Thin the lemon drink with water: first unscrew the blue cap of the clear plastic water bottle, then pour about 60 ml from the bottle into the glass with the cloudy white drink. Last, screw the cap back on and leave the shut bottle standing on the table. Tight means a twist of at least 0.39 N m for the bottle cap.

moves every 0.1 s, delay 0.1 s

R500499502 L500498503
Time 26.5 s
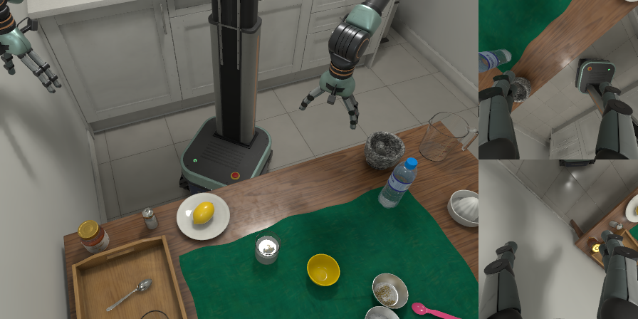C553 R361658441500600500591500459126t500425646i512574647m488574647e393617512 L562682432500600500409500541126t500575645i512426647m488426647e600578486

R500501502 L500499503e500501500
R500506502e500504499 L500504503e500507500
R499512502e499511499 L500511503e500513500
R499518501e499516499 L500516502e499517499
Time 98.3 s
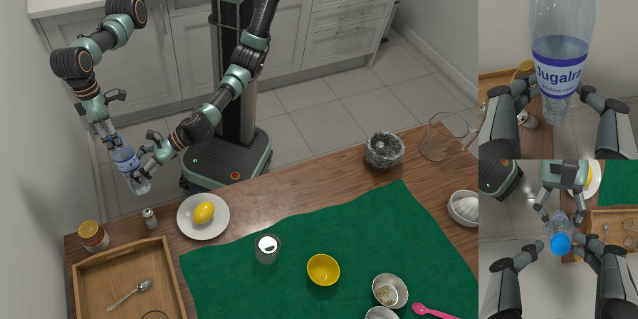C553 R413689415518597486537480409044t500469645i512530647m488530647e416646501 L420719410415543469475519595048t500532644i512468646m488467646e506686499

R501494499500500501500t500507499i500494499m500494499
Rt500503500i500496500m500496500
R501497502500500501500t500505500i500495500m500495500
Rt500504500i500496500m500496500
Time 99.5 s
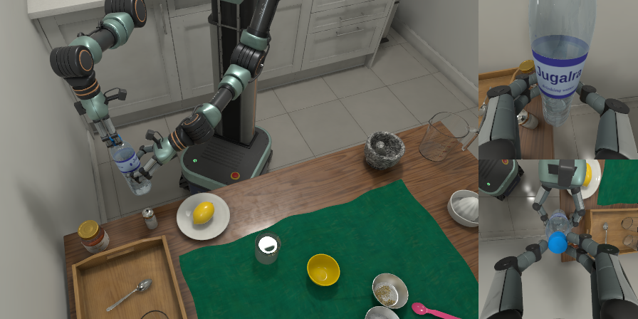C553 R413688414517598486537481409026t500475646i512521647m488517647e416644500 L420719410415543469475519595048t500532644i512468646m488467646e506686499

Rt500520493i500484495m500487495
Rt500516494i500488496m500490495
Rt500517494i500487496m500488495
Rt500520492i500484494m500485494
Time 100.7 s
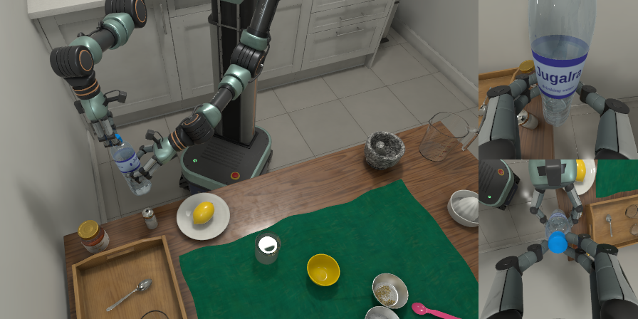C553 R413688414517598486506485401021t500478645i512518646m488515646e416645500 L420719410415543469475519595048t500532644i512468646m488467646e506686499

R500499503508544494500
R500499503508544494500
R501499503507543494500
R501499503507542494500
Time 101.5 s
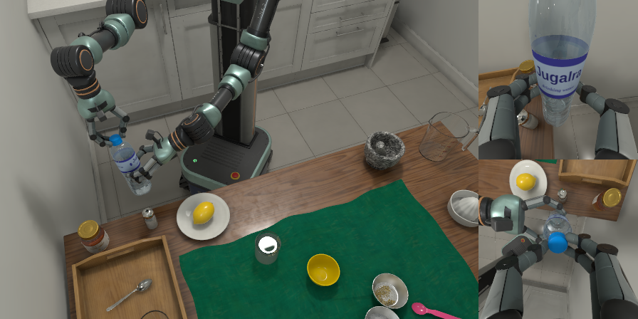C553 R413688415517598486413508452021t500478645i512518646m488515646e417646501 L420719410415543469475519595048t500532644i512468646m488467646e506686499

R501499502503517497500
R500499502503517497500
R500499502503518498500
R501499502503518498500t500525489i500480492m500482492
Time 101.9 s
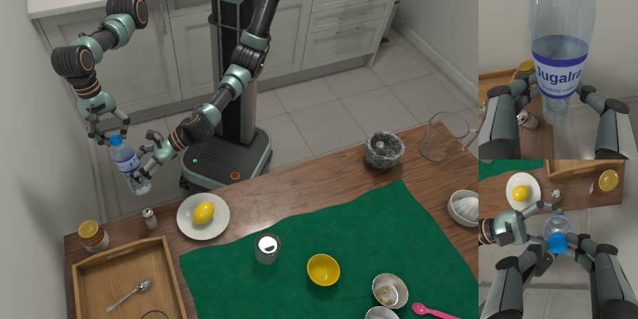C553 R413688415517598486404513474021t500478645i512518646m488515646e417646501 L420719410415543469475519595048t500532644i512468646m488467646e506686499

R501499503503518497500t500528487i500478491m500479491
R501499503503518497500t500530485i500476490m500477489 L500498501500499500500
R500499502503518498500 L500498501
R501498502503518498500
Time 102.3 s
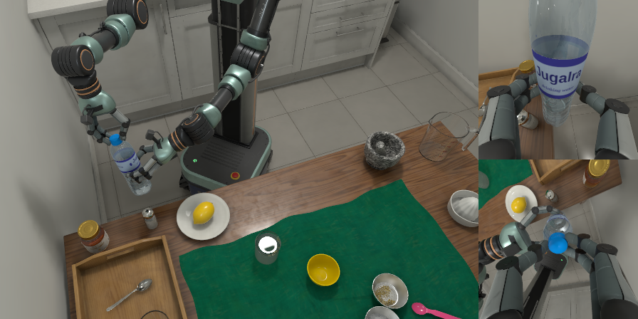C553 R414688415517598486402518504020t500479644i512518646m488515646e417646501 L420719410415543469475519595048t500532644i512468646m488467646e506686499

R501498502503514498500i500476489
R501499502502510498500
R500499502501508499500
R500499503501507499500
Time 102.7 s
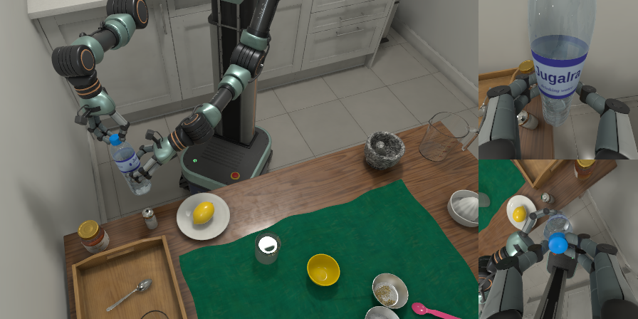C553 R414688415517598486405520522020t500479644i512518646m488515646e417646501 L420719410415543470476519595048t500532644i512467646m488467647e506686499

R500499503501507499500
R500499502501507499500
R500499502502507499500
R500499502500498500500 L500498501500500500500
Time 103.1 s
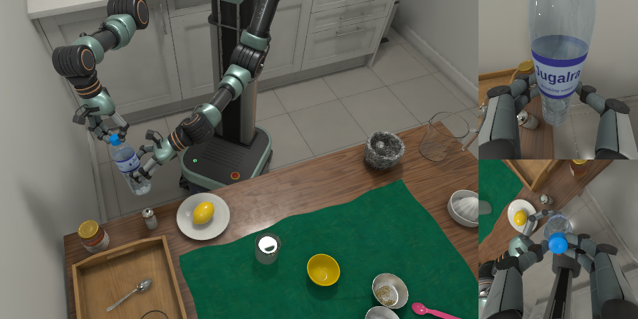C553 R414688415517598486406520529020t500479644i512518646m488515646e417647501 L420719410415543470476519595048t500532644i512467646m488467647e506686499

hold
hold
hold
L500498502500497501500
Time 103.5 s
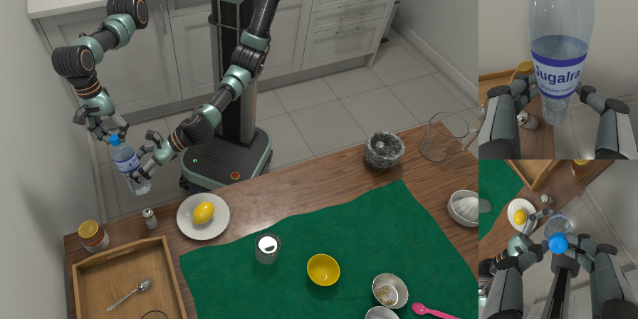C553 R414688415517598486406520526020t500479644i512518646m488515646e417646501 L420719410415544471478519596048t500532644i512467646m488466647e506686498

hold
hold
hold
hold
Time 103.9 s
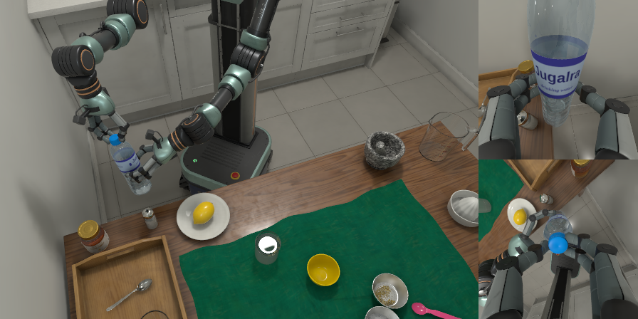C553 R414688415517598486406520526020t500479644i512518646m488515646e417646501 L420719410415543470476519595048t500532644i512467646m488466647e506686499

Lt500469489i500528492m500529491
hold
hold
hold
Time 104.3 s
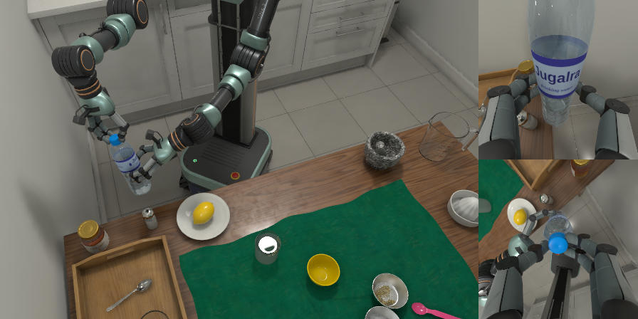C553 R414688415517598486406520526020t500479644i512518646m488515646e417646501 L420719410415543470476519595048t500532644i512467647m488467647e506686499

hold
hold
hold
hold
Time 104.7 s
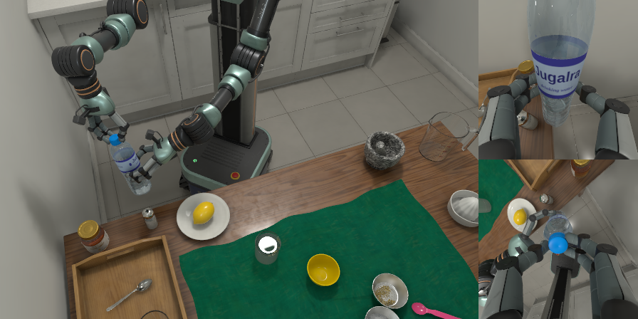C553 R414688415517598486406520526020t500479644i512518646m488515646e417646501 L420719410415543470476519595048t500532644i512467647m488467647e506686499

hold
hold
hold
hold
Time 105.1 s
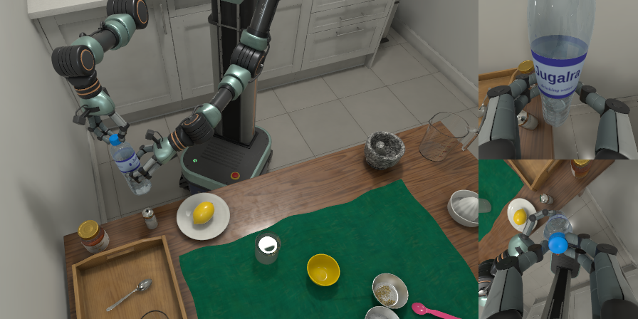C553 R414688415517598486406520526020t500479644i512518646m488515646e417646501 L420719410415543470476519595048t500532644i512467647m488467647e506686499

hold
hold
hold
hold
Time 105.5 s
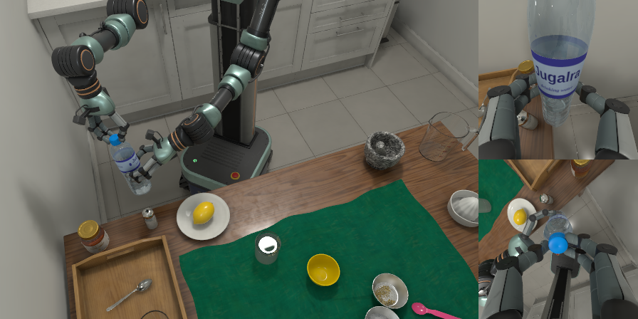C553 R414688415517598486406520526020t500479644i512518646m488515646e417646501 L420719410415543470476519595048t500532644i512467647m488467647e506686499

hold
hold
hold
hold
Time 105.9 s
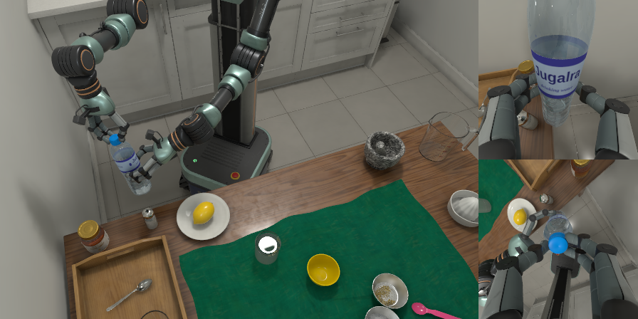C553 R414688415517598486406520526020t500479644i512518646m488515646e417646501 L420719410415543470476519595048t500532644i512467647m488467647e506686499

hold
hold
hold
hold
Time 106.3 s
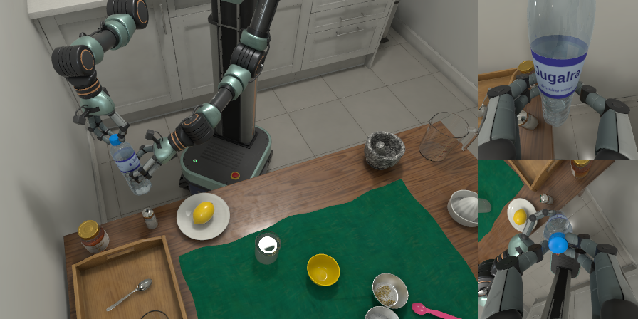C553 R414688415517598486406520526020t500479644i512518646m488515646e417646501 L420719410415543470476519595048t500532644i512467647m488467647e506686499

hold
hold
hold
hold
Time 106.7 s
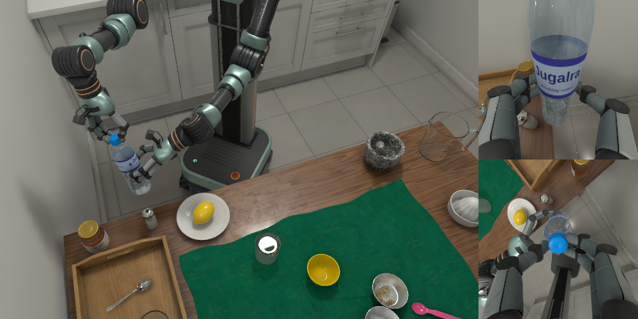C553 R414688415517598486406520526020t500479644i512518646m488515646e417646501 L420719410415543470476519595048t500532644i512467647m488467647e506686499

hold
hold
hold
Rt500522491i500481492m500482492
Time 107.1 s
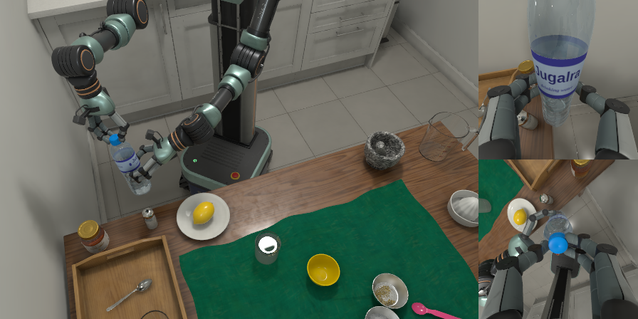C553 R414688415517598486406520526020t500479644i512518646m488515646e417646501 L420719410415543470476519595048t500532644i512467647m488467647e506686499

Rt500508498i500493498m500494498
Rt500499500i500501500m500501500
Rt500498500i500502500m500502500
Rt500498500i500504500m500503500
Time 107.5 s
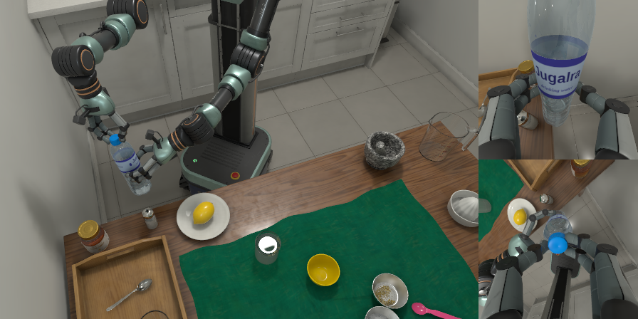C553 R414688415517598486406520526022t500478645i512518646m488516646e417646501 L420719410415543470476519595048t500532644i512467647m488467647e506686499

Rt500497500i500504500m500504500
Rt500489500i500513500m500514500
Ri500511500
Rt500494500i500508500m500510500
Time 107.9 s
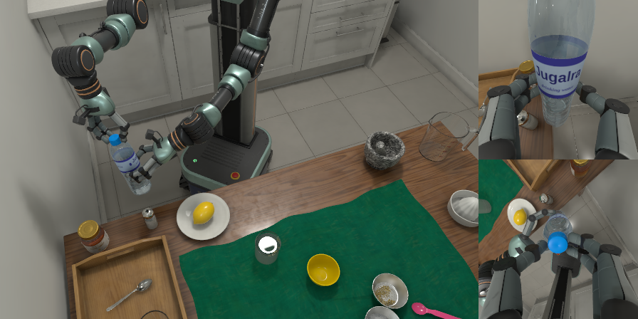C553 R414688415517598486406520527039t500470645i512527646m488525646e417646501 L420719410415543469475519595048t500532644i512467647m488467646e506686499

L501499501500501499500
hold
hold
hold
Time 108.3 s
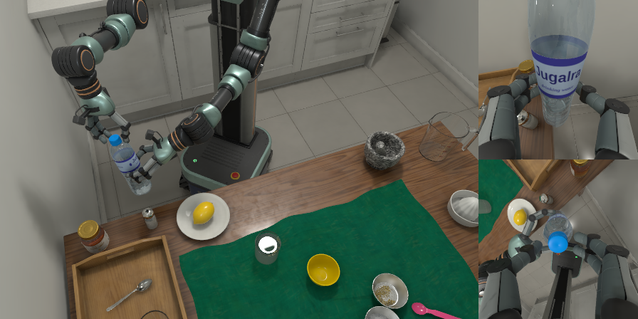C553 R414688415517598486406520527048t500466645i512532646m488531646e417646501 L420719410415544470476519595048t500532644i512467647m488467646e506686499

R499492503t500499500i500501500m500502500
R497485505t500497500i500504500m500504500
R491480507
R484479511t500496500i500504500m500505500 L502498502
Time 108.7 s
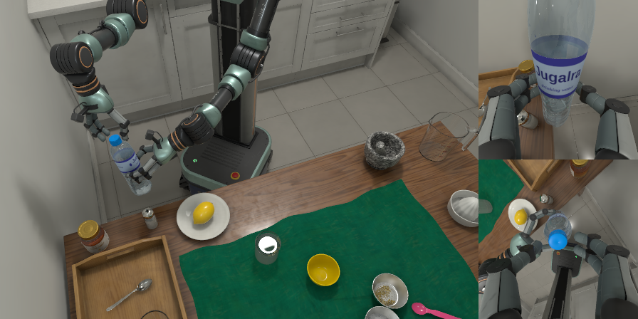C553 R413684416517598486406520527051t500465645i512534646m488534646e416646501 L420719410415544470476519595048t500532644i512467647m488467646e506686499

R473485515t500495500i500505500m500505500 L508498501
R466494518 L516498501500499501500
R466498517t500495500i500505500m500505500 L527498503500498501500
R471499515i500504500 L538497504499497501500
